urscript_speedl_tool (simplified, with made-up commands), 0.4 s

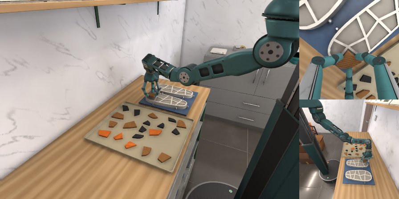R 20 556 1007, 6 100 -7, -11 -6 -99, 41, tips 0 -27 152, 24 14 152, -28 16 152. Base. Camera 622, 0 51 86, 100 -1 0

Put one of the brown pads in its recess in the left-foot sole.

speedl(in_tool([0.000, 0.013, 0.018, 0.06, -0.05, 0.00]), a=5)
rq_move(208)
set_thumb([0.000, -0.012, 0.005])
set_index([0.017, 0.009, 0.007])
set_middle([-0.012, 0.010, 0.006])
set_base([0.000, 0.000, 0.000])
